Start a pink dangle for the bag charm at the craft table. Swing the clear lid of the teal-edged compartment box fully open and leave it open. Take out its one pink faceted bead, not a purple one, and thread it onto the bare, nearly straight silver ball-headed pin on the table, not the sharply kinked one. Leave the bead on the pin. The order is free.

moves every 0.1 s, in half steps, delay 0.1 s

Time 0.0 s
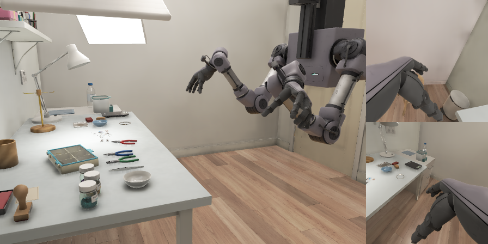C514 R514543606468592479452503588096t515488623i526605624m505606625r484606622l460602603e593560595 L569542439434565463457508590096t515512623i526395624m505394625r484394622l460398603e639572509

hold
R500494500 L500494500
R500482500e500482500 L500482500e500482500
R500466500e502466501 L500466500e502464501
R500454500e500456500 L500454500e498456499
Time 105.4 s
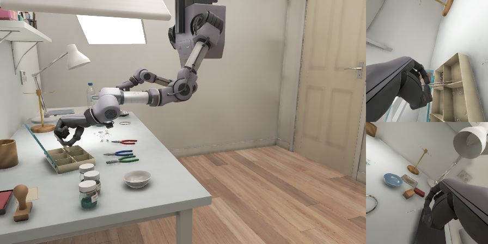C514 R400566668476597491409474467000t516540608i521550609m505545564r488542557l472539552e508547705 L388579486455579458587529461000t516462608i521447610m505457572r489460564l473462557e495536541

hold
L502502501
hold
hold
L500500500
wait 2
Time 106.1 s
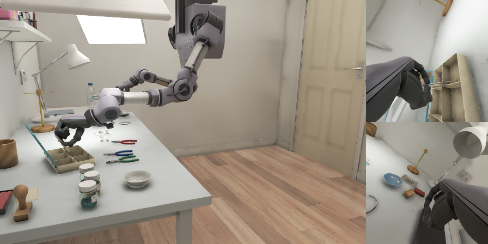C514 R400566668476597491409474467000t516540608i521550609m505545564r488542557l472539552e508547705 L388580486455579458587529461000t516462608i521447610m505457572r489460564l473462557e496536541

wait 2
L498496499
hold
L497494500497502497500
L496496502494502495500
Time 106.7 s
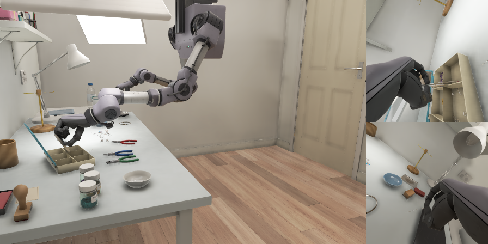C514 R400566668476597491409474467000t516540608i521550609m505545564r488542557l472539552e508547705 L388579486455579458587528461000t516462608i521447610m505457572r489460564l473462557e495536541

L493496505492502493500
L495498506494502492500
L495496506494504492500
L495496506491504492500
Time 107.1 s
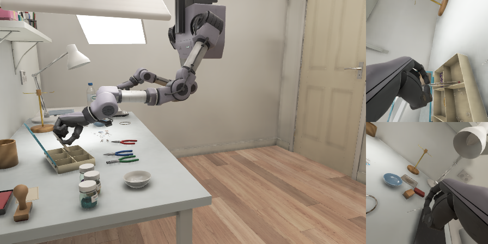C514 R400566668476597491409474467000t516540608i521550609m505545564r488542557l472539552e508547705 L387578487459579455588522458000t516462608i521447610m505457572r489460564l473462557e493535543

L495496506492502493500
L495496506495502493500
L497498503497502495500
hold
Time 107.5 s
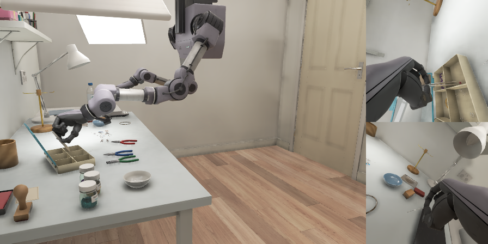C514 R400566668476597491409474467000t516540608i521550609m505545564r488542557l472539552e508547705 L386577488462579452588515455000t516462608i521447610m505457572r489460564l473462557e491535544

hold
hold
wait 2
L500502500
L500504500
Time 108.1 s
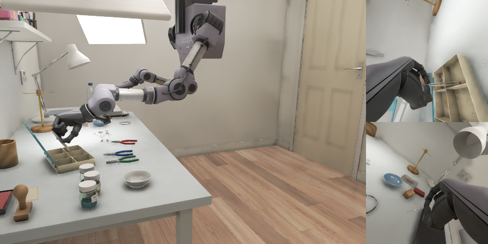C514 R400566668476597491409474467000t516540608i521550609m505545564r488542557l472539552e508547705 L386578488462579452588515455000t516462608i521447610m505457572r489460564l473462557e491535544

L502504501
hold
L502504501
L502504501
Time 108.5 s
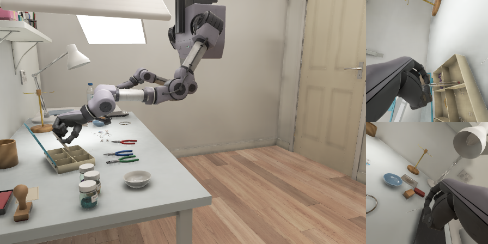C514 R400566668476597491409474467000t516540608i521550609m505545564r488542557l472539552e508547705 L386578488462579452588515455000t516462608i521447610m505457572r489460564l473462557e491535544

L502504501
L502504501
L502504501
hold
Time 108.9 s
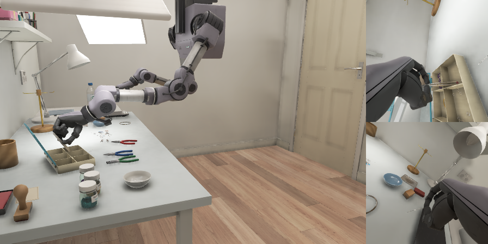C514 R400566668476597491409474467000t516540608i521550609m505545564r488542557l472539552e508547705 L387579488462579452588515455000t516462608i521447610m505457572r489460564l473462557e491536545

hold
L500500500
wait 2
Lt500496498i500502499m500500499r500500499
Lm500500497r500500497l500500498
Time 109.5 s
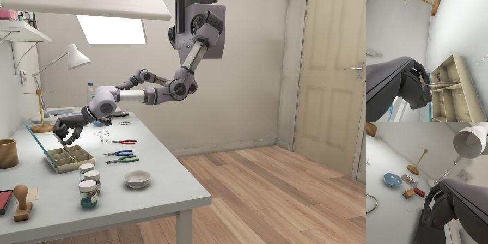C514 R400566668476597491409474467000t516540608i521550609m505545564r488542557l472539552e508547705 L387579489462579452588515455000t516462608i521447610m505457572r489460564l473462557e491536545

L499500502t500496498i500503498
Lm500500497r500500497l500500498
L497500503m500500497r500499498l500499498
Lt501497499r500499498
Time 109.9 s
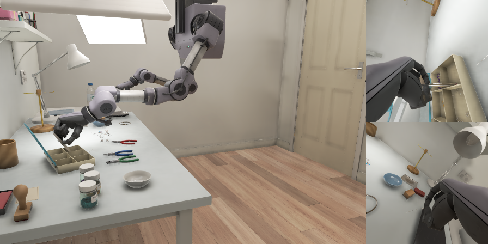C514 R400566668476597491409474467000t516540608i521550609m505545564r488542557l472539552e508547705 L387579489462579452588515455000t515461607i521447609m505457568r489460560l473462555e491536545

Lm500499498r500499498l500499498
hold
hold
hold
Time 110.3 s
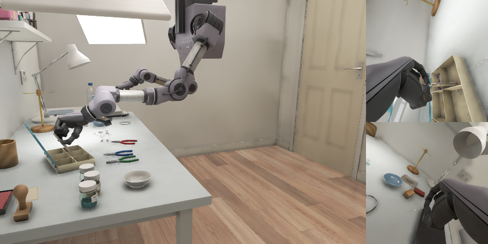C514 R400566668476597491409474467000t516540608i521550609m505545564r488542557l472539552e508547705 L386579489462579452588515455000t515461608i521447609m505456566r488459558l473461553e491536545

L500496500
L500492500
L502490501
L502486501
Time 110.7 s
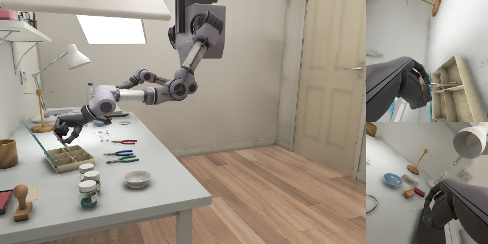C514 R400566668476597491409474467000t516540608i521550609m505545564r488542557l472539552e508547705 L387578489462579452588515455000t515461608i521447609m505456566r488459558l473461553e491536545

L502480504
L500474506
L500474506
L502476504
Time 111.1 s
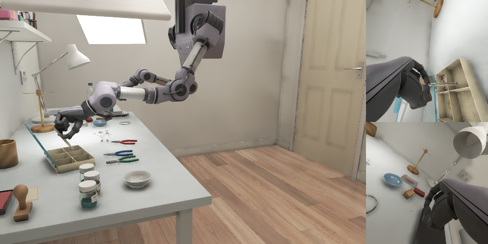C514 R400566668476597491409474467000t516540608i521550609m505545564r488542557l472539552e508547705 L387573490462579452588515455000t515461608i521447609m505456566r488459558l473461553e492536545

L502478504
L500484503
hold
L500498500
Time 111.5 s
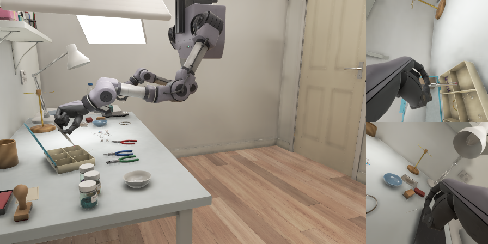C514 R400566668476597491409474467000t516540608i521550609m505545564r488542557l472539552e508547705 L387570491462579452588515455000t515461608i521447609m505456566r488459558l473461553e493537546

hold
hold
R498500493498498499500 L500492503
R496498483494496498500 L502484507
R491498471490494494500 L500474513
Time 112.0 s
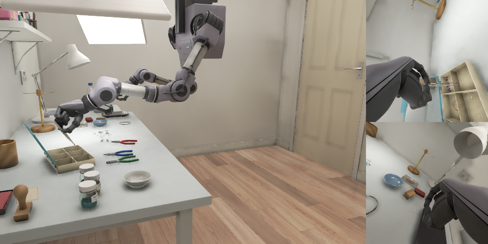C514 R400566665477597487410474466000t516540608i521550609m505545564r488542557l472539552e507547704 L387567492462579452588515455000t515461608i521447609m505456566r488459558l473461553e493537546

R487498463487490491500 L499470520502502501500
R484496452482486490500 L491468529505506504500
R483494440479484487500 L486474541508510507500
R479494432476484485500 L479480548511514509500
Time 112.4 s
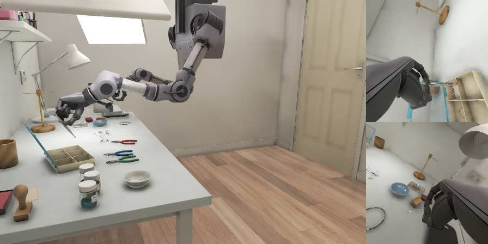C514 R397565655486596475411477460000t516540608i521550609m505545564r488542557l472539552e499549700 L385562498458579456586519452000t515461608i521447609m505456566r488459558l473461553e493538548

R479494429476482485500 L474484554512516513500
R478496431476482485500 L472486557514516515500
R479496432473484485500 L473488559515516516500
R479496429473484485500 L474486557517516517500
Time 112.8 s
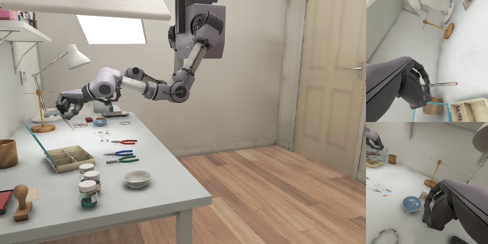C514 R392564637503589454415479452000t516540608i521550609m505545564r488542557l472539552e487551693 L378558513443577471575535444000t515461608i521447609m505456566r488459558l473461553e492538550

R479498429475482483500 L476488558517516517500
R478498431476482485500 L476488558517514517500
R478498431475482486500 L476488561517512517500
R478498431476486485500 L477488560517512520500
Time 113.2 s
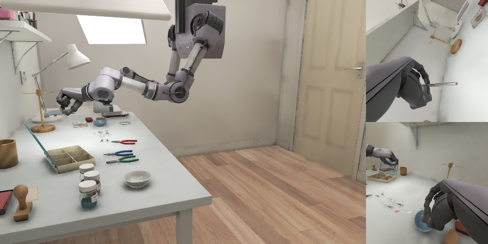C514 R389563623518579442419479445000t516540608i521550609m505545564r488542557l472539552e475550686 L373555525433572485566549443000t515461608i521447609m505456566r488459558l473461553e492539554

R477502432479488485500 L479488561519512521500
R475506431482492484500 L479486561520508523500
R473508437487498484500 L479484558520506523500
R471512438492504485500 L480484560522506524500
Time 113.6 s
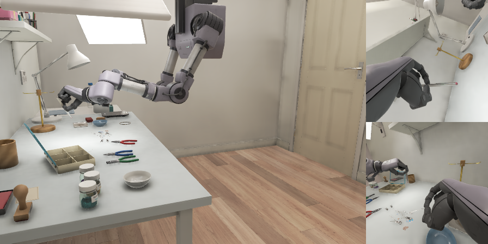C514 R383564606532567433419482444000t516540608i521550609m505545564r488542557l472539552e465547675 L368551541420560501551569448000t515461608i521447609m505456566r488459558l473461553e492540558

R469514441496508483500 L480484557523504525500
R470518443499510483500 L483484554526502525500
R467518443502512483500 L484482552526498525500
R468520446502514483500 L486484546527496524500
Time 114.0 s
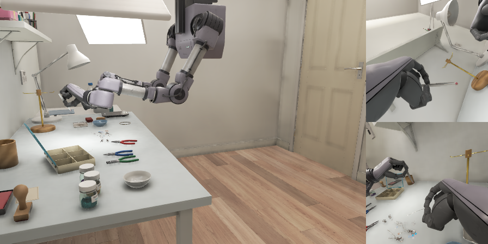C514 R376567593536561430414493450000t516540608i521550609m505545564r488542557l472539552e458543664 L364547553410543510536586463000t515461608i521447609m505456566r488459558l473461553e491541562

R466520444502514483500 L486484541529494522500
R468520446503514484500 L488480532527492521500
R469518444503514484500 L489480528528490519500
R469518447502514483500 L492480522528490516500
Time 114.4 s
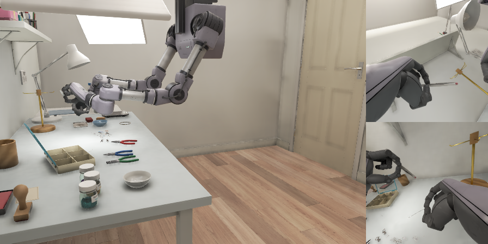C514 R370571583536558427410503457000t516540608i521550609m505545564r488542557l472539552e451537654 L361543559405528511526595482000t515461608i521447609m505456566r488459558l473461553e491541566

R468518446502514483500 L493480518531488513500
R468518448502514486500 L492480509531486511500
R471516448502512486500 L493482508528486508500
R474514457502510486500 L496490507522490506500
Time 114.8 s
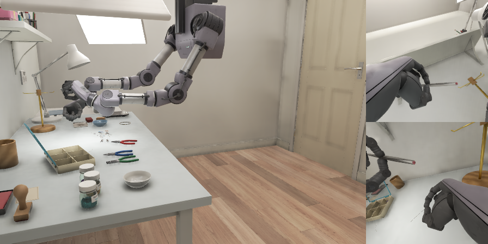C514 R362575569537553423407517467000t516540608i521550609m505545564r488542557l472539552e441526646 L359538562402518505519598508000t515461608i521447609m505456566r488459558l473461553e490541569

R479512466502508489500 L498502509516494503500
R485510474502506494500 L500510513509496502500
R492506485503504497500 L501518514
R495504493 L501520514
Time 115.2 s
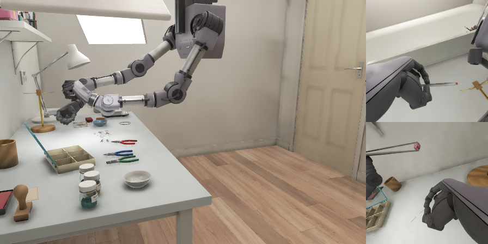C514 R359577565536552423407522471000t516540608i521550609m505545564r488542557l472539552e432514642 L359541564402517504518598514000t515461608i521447609m505456566r488459558l473461553e489541571

R498502499500502500500 L501520514
L499516510
L501512508
hold
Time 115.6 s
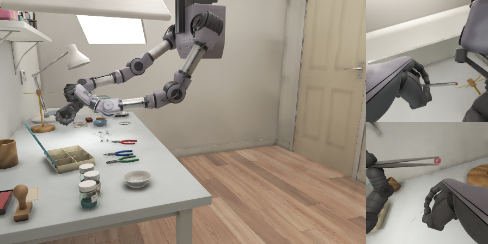C514 R359577565536552422407521471000t516540608i521550609m505545564r488542557l472539552e432514641 L359544566402517504517598514000t515461608i521447609m505456566r488459558l473461553e488541572

hold
hold
hold
R499500504503498500500 L504500498497504500500
R501500508506496500500 L507502495493506502500
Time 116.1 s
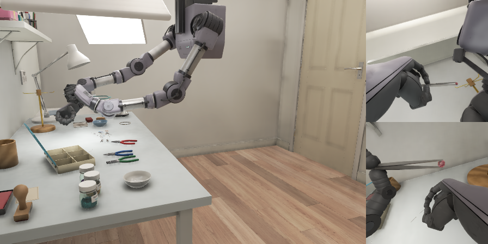C514 R359577565536552423407522471000t516540608i521550609m505545564r488542557l472539552e432514641 L360544567402517505517598513000t515461608i521447609m505456566r488459558l473461553e489541572

R500500516510492501500 L512504492487510500500
R503500521513488500500 L516504490483512498500
R502496525516486500500 L520504489480516501500
R502498531517486502500 L522504487477518502500
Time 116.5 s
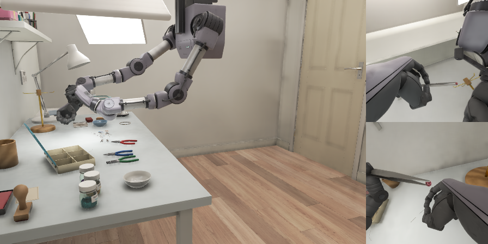C514 R360577570542559431409524466000t516540608i521550609m505545564r488542557l472539552e432514642 L363545565402517512517598499000t515461608i521447609m505456566r488459558l473461553e491542568

R502498531517484502500 L523504488476518500500
R504500530518484500500 L522506493477518499500
R501498530518484500500 L520508504477518499500
R502498531518484500500 L519508514476518500500
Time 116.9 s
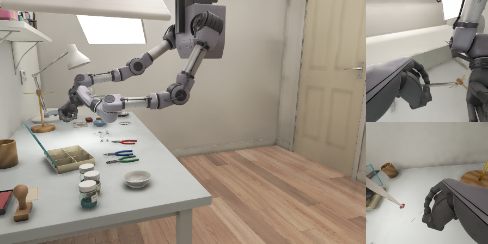C514 R361577576548567443413528460000t516540608i521550609m505545564r488542557l472539552e430512643 L367546564404520521516597481000t515461608i521447609m505456566r488459558l473461553e494542563

R504498532518484500500 L518512528477518502500
R502498531517484502500 L516514540477518502500
R502500531517484502500 L515512544477518499500
R504500530518484500500 L515512547477518499500
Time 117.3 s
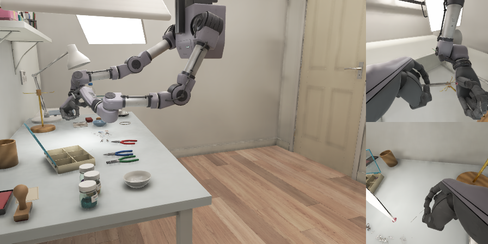C514 R361577584553574459418533454000t516540608i521550609m505545564r488542557l472539552e428510643 L371549571407523529512592463000t515461608i521447609m505456566r488459558l473461553e494543565

R503500527517486502500 L515514547479518500500
R502498523514488502500 L512514542479518500500
R504500517510490501500 L505514536477518499500
R501498511506494500500 L499512528476518500500
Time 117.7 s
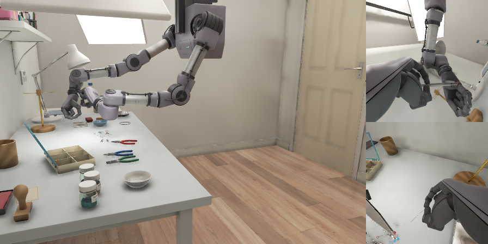C514 R362577590556579474423539449000t516540608i521550609m505545564r488542557l472539552e426507643 L375553582413530538505583444000t515461608i521447609m505456566r488459558l473461553e493543568

R500500506504498498500 L491508516480516501500
L487508509484514500500
L488506505487510500500
L492504501493506499500
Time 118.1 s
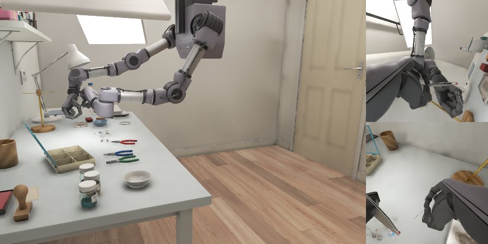C514 R362577591557579476424540449000t516540608i521550609m505545564r488542557l472539552e425506643 L373554585416535542498575434000t515461608i521447609m505456566r488459558l473461553e486539567

L497504500496504499500
hold
L500500500500500500500
L500498500
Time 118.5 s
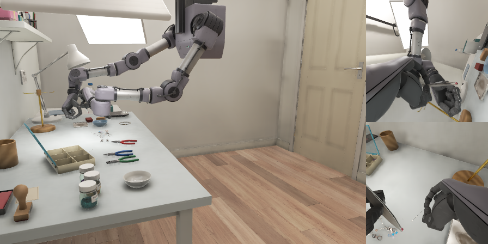C514 R362577591557579476424540449000t516540608i521550609m505545564r488542557l472539552e425506643 L372555585417536543497574433000t515461608i521447609m505456566r488459558l473461553e485538567

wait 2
R501500498
R503500500
R506500500
R508500499
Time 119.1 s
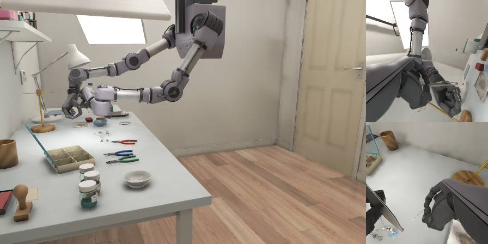C514 R363577591557579476424540449000t516540608i521550609m505545564r488542557l472539552e427508643 L372555585417536543497574433000t515461608i521447609m505456566r488459558l473461553e485539567

R508500499
R508500499
R506498500
R507500501
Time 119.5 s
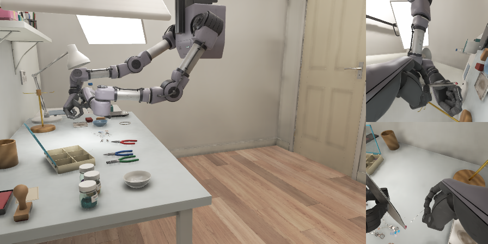C514 R365577591557579476424540449000t516540608i521550609m505545564r488542557l472539552e429512643 L372555585417536543497574433000t515461608i521447609m505456566r488459558l473461553e485539567

R504498501
R503498500
hold
hold
